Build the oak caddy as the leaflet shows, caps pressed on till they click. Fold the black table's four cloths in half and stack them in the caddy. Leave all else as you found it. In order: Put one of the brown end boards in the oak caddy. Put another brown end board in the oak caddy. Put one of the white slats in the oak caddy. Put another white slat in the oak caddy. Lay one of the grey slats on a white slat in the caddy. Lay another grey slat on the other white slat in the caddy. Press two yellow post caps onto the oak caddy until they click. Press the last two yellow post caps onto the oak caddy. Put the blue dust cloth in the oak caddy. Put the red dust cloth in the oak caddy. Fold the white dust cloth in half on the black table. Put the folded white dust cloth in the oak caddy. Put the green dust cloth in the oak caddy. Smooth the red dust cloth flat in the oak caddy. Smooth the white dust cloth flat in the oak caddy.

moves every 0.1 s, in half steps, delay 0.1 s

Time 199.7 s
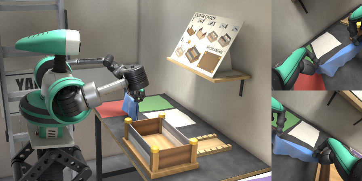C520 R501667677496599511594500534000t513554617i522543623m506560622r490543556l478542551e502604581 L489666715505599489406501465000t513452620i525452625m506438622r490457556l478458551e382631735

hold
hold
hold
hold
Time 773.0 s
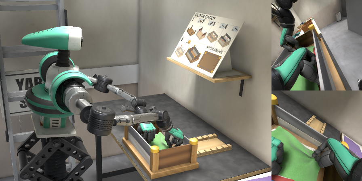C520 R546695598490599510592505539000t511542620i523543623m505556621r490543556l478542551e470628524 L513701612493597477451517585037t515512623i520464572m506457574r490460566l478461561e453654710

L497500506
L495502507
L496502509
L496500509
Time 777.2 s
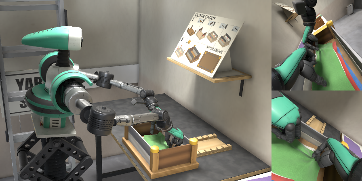C520 R546695598490599510592505539000t511542620i523543623m505556621r490543556l478542551e470628524 L533690621507598480443521580036t515512623i520464572m506457574r490460566l478461561e456648709

hold
L495500498
L490500499
L482500496500502500500
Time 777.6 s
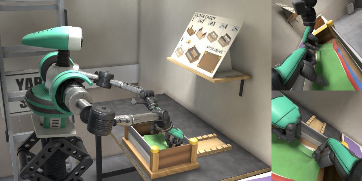C520 R546695598490599510592505539000t511542620i523543623m505556621r490543556l478542551e470628524 L533690621508598480443521580036t515512623i520464572m506457574r490460566l478461561e456648709

L475500496
L470502496500502500500
L469502494498502501500
L469502494498502501500
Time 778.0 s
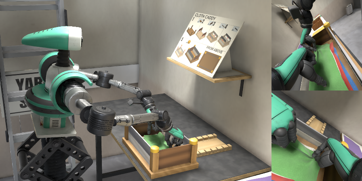C520 R546695598490599510592505539000t511542620i523543623m505556621r490543556l478542551e470628524 L528690620508598480444521580036t515512623i520464572m506457574r490460566l478461561e455648712

L469502494500504500500
L471508493
L474514494
L479518496
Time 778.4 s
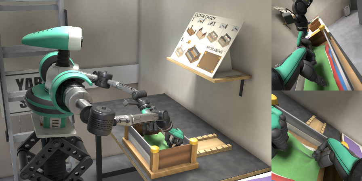C520 R546695598490599510592505539000t511542620i523543623m505556621r490543556l478542551e470628524 L521691619508598479446521581036t515512623i520464572m506457574r490460566l478461561e454650715

L486516496e497502504
L493512499
L496508500
hold
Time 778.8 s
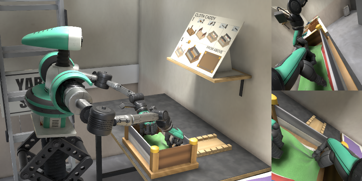C520 R546695598490599510592505539000t511542620i523543623m505556621r490543556l478542551e470628524 L518695618508598480446521581036t515512623i520464572m506457574r490460566l478461561e453651716

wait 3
L500500500
L499502498
L499504498
L500504500
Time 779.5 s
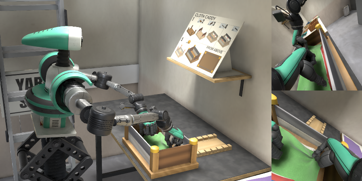C520 R546695598490599510592505539000t511542620i523543623m505556621r490543556l478542551e470628524 L518696618507598480446521581036t515512623i520464572m506457574r490460566l478461561e453651716

L500504500
L500506500
L500506500
L498506501
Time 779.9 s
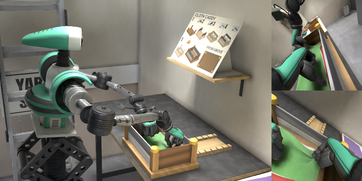C520 R546695598490599510592505539000t511542620i523543623m505556621r490543556l478542551e470628524 L518697618507598480446521581036t515512623i520464572m506457574r490460566l478461561e452652716

L498504501
L500504500
L500504500
L500506500
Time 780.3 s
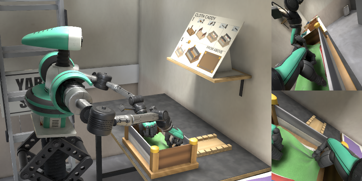C520 R546695598490599510592505539000t511542620i523543623m505556621r490543556l478542551e470628524 L518698618507598480446521581036t515512623i520464572m506457574r490460566l478461561e452652716

L500506500
L500506500
L500498500
hold
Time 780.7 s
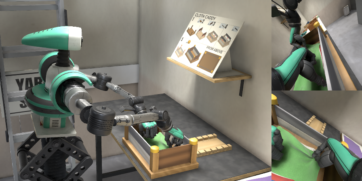C520 R546695598490599510592505539000t511542620i523543623m505556621r490543556l478542551e470628524 L518699618507598480446521581037t515512623i520464572m506457574r490460566l478461561e452653715

hold
hold
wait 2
L501500502
L504500503
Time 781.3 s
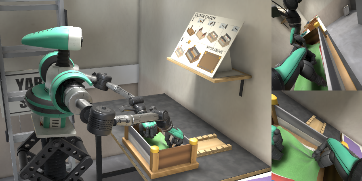C520 R546695598490599510592505539000t511542620i523543623m505556621r490543556l478542551e470628524 L518699618507598480446521581037t515512623i520464572m506457574r490460566l478461561e452653715

L505500504
L506500506
L508500507
L508498507
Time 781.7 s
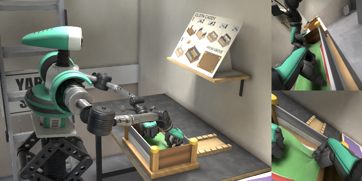C520 R546695598490599510592505539000t511542620i523543623m505556621r490543556l478542551e470628524 L519699619507598480446521581037t516512623i520464572m506457574r490460566l478461561e452653715

L508498507
L509500509
L508500507
L508500507
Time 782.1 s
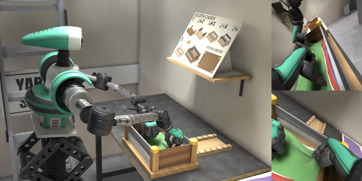C520 R546695598490599510592505539000t511542620i523543623m505556621r490543556l478542551e470628524 L521699620507598480446521581037t516512623i520464572m506457574r490460566l478461561e452653715

L510500506
L510500506
L508500507
L506498506
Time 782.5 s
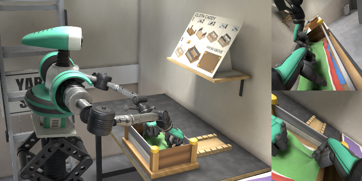C520 R546695598490599510592505539000t511542620i523543623m505556621r490543556l478542551e470628524 L523699622507598480446521581037t516512623i520464572m506457574r490460566l478461561e452653715

L505498504
L504500503
hold
hold
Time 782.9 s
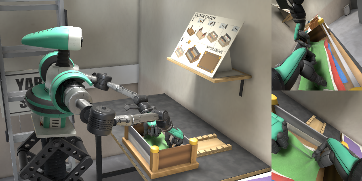C520 R546695598490599510592505539000t511542620i523543623m505556621r490543556l478542551e470628524 L524699623507598480446521581037t516512623i520464572m506457574r490460566l478461561e452653715

hold
L500498500
hold
L503496501
L507492501
L508492502
L507492501500502500500
L509494500502502499500
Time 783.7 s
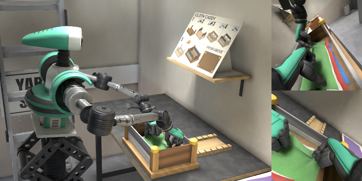C520 R546695598490599510592505539000t511542620i523543623m505556621r490543556l478542551e470628524 L525697623507598479446521581037t515512623i520464572m506457574r490460566l478461561e453652714

L510494501503502498500
L510496501503502496500
L510498501503502496500
L510498501503504494500
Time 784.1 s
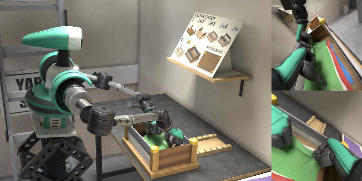C520 R546695598490599510592505539000t511542620i523543623m505556621r490543556l478542551e470628524 L527696623508598481447521583037t515512623i520464572m506457574r490460566l478461561e454651713

L509496500503504494500
L509498500503502496500
L510498501503502496500
L511498503503502496500
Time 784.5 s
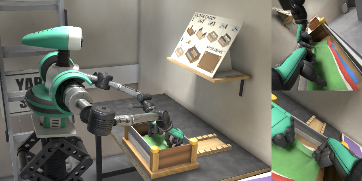C520 R546695598490599510592505539000t511542620i523543623m505556621r490543556l478542551e470628524 L530696623511598483450521584037t515512623i520464572m506457574r490460566l478461561e454651712

L511498503503502496500
L513500502501502497500
L512500500501502497500
L509498500501502497500
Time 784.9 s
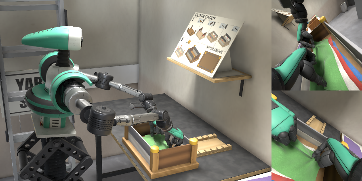C520 R546695598490599510592505539000t511542620i523543623m505556621r490543556l478542551e470628524 L532696624514598484452520585037t515512623i520464572m506457574r490460566l478461561e455650710

L508498502503502496500
L506500503
hold
hold
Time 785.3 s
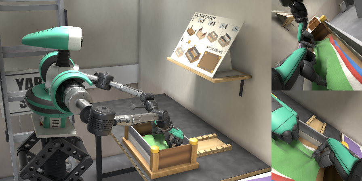C520 R546695598490599510592505539000t511542620i523543623m505556621r490543556l478542551e470628524 L534696624515598485454520586037t515512623i520464572m506457574r490460566l478461561e455650709

L500498500
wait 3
Rt507523488i495487493m501493497r500500501 L500500500
Rt506510496i499501500m501499501r500500503l501499502
Rt504492502i502517502m501508503r501497505l501498505
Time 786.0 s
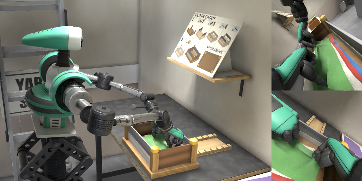C520 R546695598490599510592505539000t511542620i523543623m505557621r490543556l478542551e470628524 L534696624515598485454520586037t515512623i520464572m506457574r490460566l478461561e456650709

Rt504482504i502521502m500512504r500498506
Rt505478505i502524501m500512503l500499504
Rt502485503i500515500m500506502r500500502
Rt500495501i499506500m500502500r500500502l500500502
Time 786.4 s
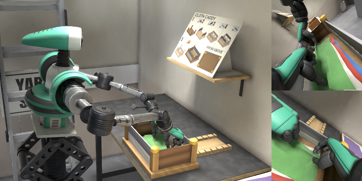C520 R546695598490599510592505539022t515528623i524563625m506568625r490541562l478539556e470628524 L534696624515598485454520586037t515512623i520464572m506457574r490460566l478461561e455650709

Rt499500500r500500502
Rr500500502l501500502
Rr500500502
hold
Rr500499501l500500501
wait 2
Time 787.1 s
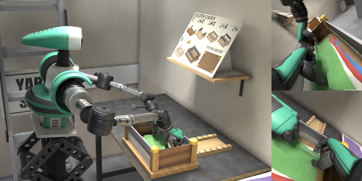C520 R546695598490599510592505539031t515524624i523569625m506570625r490540566l479539560e470628524 L534696624515598485454520586037t515512623i520464572m506457574r490460566l478461561e455650709

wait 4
R497492499
R496484497
R494474497500498500500
R491464496
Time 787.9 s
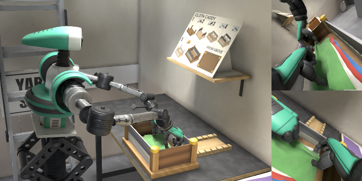C520 R545693597490599510592505539031t515524624i523569625m506570625r490540566l478539560e469627523 L534696624515598485454520586037t515512623i520464572m506457574r490460566l478461561e455650709

R492458493
R492454493
R493452495
R492454493
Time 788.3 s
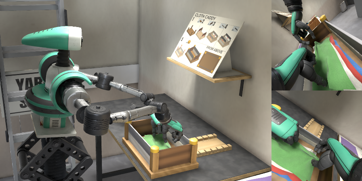C520 R544683596490599510592505540031t515524624i523569625m506570625r490540566l478539560e466626521 L534696624515598485454520586037t515512623i520464572m506457574r490460566l478461561e455650709

R492454491
R493452488497500499500
R492454486
R491458484497500499500
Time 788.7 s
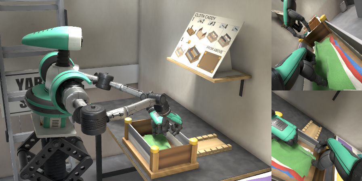C520 R542673593491599509592505539031t515524624i523569625m506570625r490540566l478539560e463625520 L534696624515598485454520586037t515512623i520464572m506457574r490460566l478461561e455650709

R494462485497500499500
R495468487497500499500
R496478493497500499500
R498486497
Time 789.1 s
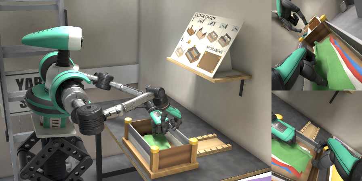C520 R541665590492599507592505539031t515524624i523569625m506570625r490540566l478539560e461625519 L534696624515598485454520586037t515512623i520464572m506457574r490460566l478461561e455650709

R499494498
hold
hold
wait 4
L500494500
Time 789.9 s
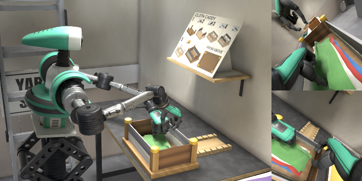C520 R541665590492599506592505539031t515524624i523569625m506570625r490540566l479539560e461625519 L534696624515598485454520586037t515512623i520464572m506457574r490460566l478461561e455650709

L500488500
L500482500
L497478499500502500500
L489478497499502503500
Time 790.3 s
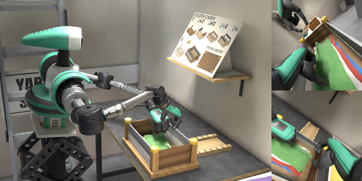C520 R541665590492599506592505539031t515524624i523569625m506570625r490540566l478539560e461625519 L534693624515598485454520586037t515512623i520464572m506457574r490460566l478461561e456649709

L480482493498502505500
L476490490498502505500e501490506
L474496490499504507500
L474500490499504507500
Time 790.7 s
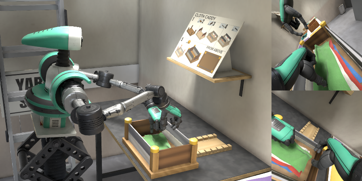C520 R541664590492599506592505539031t515524624i523569625m506570625r490540566l479539560e461624519 L530690622512598484455520587037t515512623i520464572m506457574r490460566l478461561e456648711

L472502491499504507500
L472500491500502509500
L473500488500502509500
L473502488500504509500
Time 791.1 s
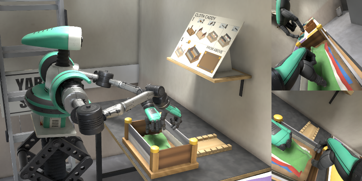C520 R541665590492599506592505539031t515524624i523569625m506570625r490540566l478539560e461624519 L524690620505599484456517588037t515512623i520464572m506457574r490460566l478461561e455648711

L474506490499504510500
L474508490499504510500
L475510491500504512500
L475512491500506512500
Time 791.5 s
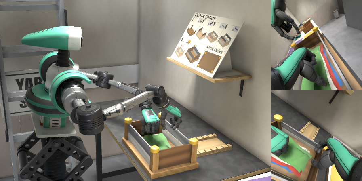C520 R541665590492599506592505539031t515524624i523569625m506570625r490540566l478539560e461624519 L518692618498599483457514589037t515512623i520464572m506457574r490460566l478461561e455649711

L476512490500506512500
L479510491499504510500
L483508494499502507500
L489506497500502504500
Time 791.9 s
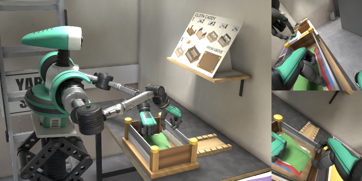C520 R541665590492599506592505539031t515524624i523569625m506570625r490540566l478539560e461624519 L513694616489598483459511591037t515512623i520464572m506457574r490460566l478461561e455651710

L492504498500502504500
hold
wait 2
L500500500
L499502498
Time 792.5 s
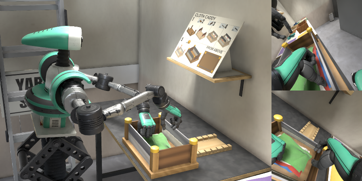C520 R541665590492599506592505539031t515524624i523569625m506570625r490540566l478539560e461624519 L511695615487598483460510591037t515512623i520464572m506457574r490460566l478461561e455651709

L497504499
L495506498
L495506498
L495506498
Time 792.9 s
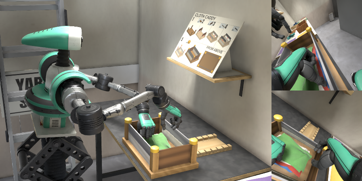C520 R541665590492599506592505539031t515524624i523569625m506570625r490540566l478539560e461624519 L511696615487598483460510591037t515512623i520464572m506457574r490460566l478461561e455652709

L495508498
L495508498498498501500e500498504
L495508498e500498504
L497508499
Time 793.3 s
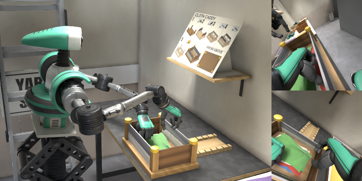C520 R541665590492599506592505539031t515524624i523569625m506570625r490540566l478539560e461624519 L509698614487598483459511591037t515512623i520464572m506457574r490460566l478461561e454652710

L497510499
L500510500
L500510500
L500510500
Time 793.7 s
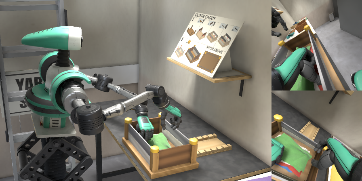C520 R541665590492599506592505539031t515524624i523569625m506570625r490540566l478539560e461624519 L509700614486598482459511591037t515512623i520464572m506457574r490460566l478461561e454653710

L498510501
L498508501
L500506500
L500500500
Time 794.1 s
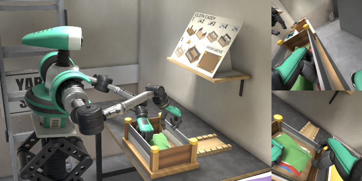C520 R541664590492599506592505539031t515524624i523569625m506570625r490540566l478539560e461624519 L509702614487598482459511591037t515512623i520464572m506457574r490460566l478461561e454654709

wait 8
L500502500
hold
L498502501
hold
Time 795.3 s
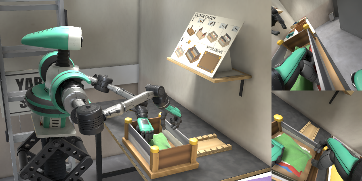C520 R541665590492599506592505539031t515524624i523569625m506570625r490540566l479539560e461624519 L509702614486598483459510591037t515512623i520464572m506457574r490460566l478461561e454654709

L497502504500500500500
L497504504
L497504506
L497502506
L497502506
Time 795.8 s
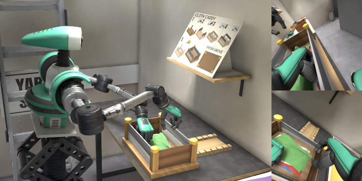C520 R541665590492599506592505539031t515524624i523569625m506570625r490540566l478539560e461624519 L509702615486598483459510591035t515511623i520464572m506457574r490460566l478461561e454654710

L497502506
L497504506
L496504509
L496504509
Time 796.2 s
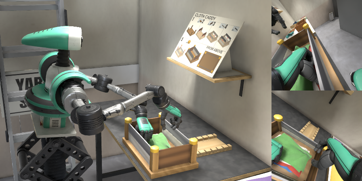C520 R541665590492599506592505539031t515524624i523569625m506570625r490540566l478539560e461624519 L508702616486598483459510591034t515509624i520464572m506457574r490460566l478461561e453654711

L496504509
L496502509
L498504508
L498504508
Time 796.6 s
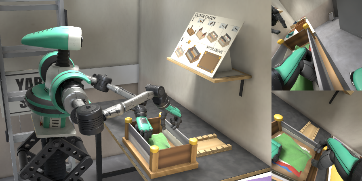C520 R541665590492599506592505539031t515524624i523569625m506570625r490540566l478539560e461624519 L508702617486598483459510591033t515508624i520464572m506457574r490460566l478461561e453654712

L496502509
L496504509
L497502506
L497502506
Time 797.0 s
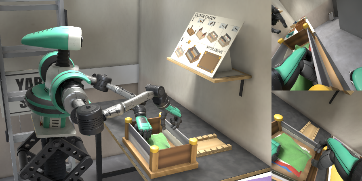C520 R541665590492599506592505539031t515524624i523569625m506570625r490540566l478539560e461624519 L507702619486598483459510591034t515509624i520464572m506457574r490460566l478461561e452654714

hold
L498502505
Lt500504499
Lt499506498
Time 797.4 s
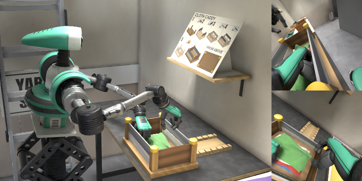C520 R541665590492599506592505539031t515524624i523569625m506570625r490540566l478539560e461624519 L507702620486598483459510591034t515510624i520464572m506457574r490460566l478461561e452654715

Lt499508496
Lt499509495
Lt499503498
Lt500495503
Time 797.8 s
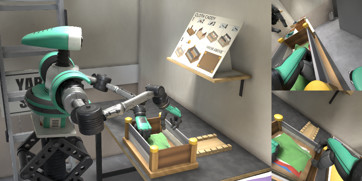C520 R541665590492599506592505539031t515524624i523569625m506570625r490540566l478539560e461624519 L507703620486598483459510591041t515517621i520464572m506457574r490460566l478461561e451655715

Lt501492504
L500496500t501495502
L500492500t501495502
L502488499
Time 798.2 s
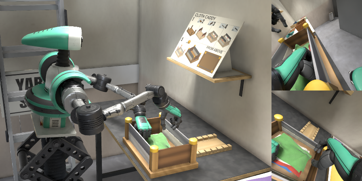C520 R541664590492599506592505539031t515524624i523569625m506570625r490540566l478539560e461624519 L507702620486598483459510591037t515513623i520464572m506457574r490460566l478461561e451655715

L503482498t500499500
L505478497499500498500t500501500
L510476497t499502499
L512476498502500499500
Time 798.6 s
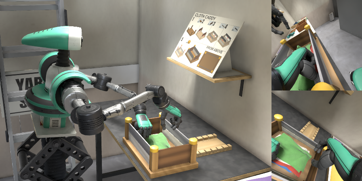C520 R541665590492599506592505539031t515524624i523569625m506570625r490540566l478539560e461624519 L507699620487598482459511591035t516510623i520464572m506457574r490460566l478461561e452653715

L514478497502498499500
L517480497501496497500t500501500
L518480499502496495500
L518482499502496495500
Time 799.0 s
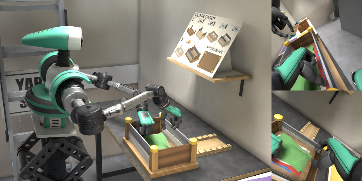C520 R541665590492599506592505539031t515524624i523569625m506570625r490540566l479539560e461624519 L511694619488598483458511590036t515512623i520464572m506457574r490460566l478461561e454651713

L521484500502496495500
L522486502503496494500
L522488502503494494500
L522488502503494494500
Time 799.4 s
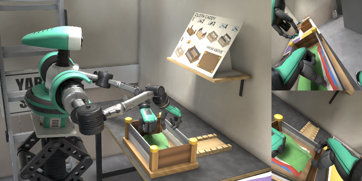C520 R541665590492599506592505539031t515524624i523569625m506570625r490540566l479539560e461624519 L515691619493599485456511589037t515513623i520464572m506457574r490460566l478461561e455648712

L522488502503496494500
L522490502503496494500
L517492502503496494500
L512492500502496495500
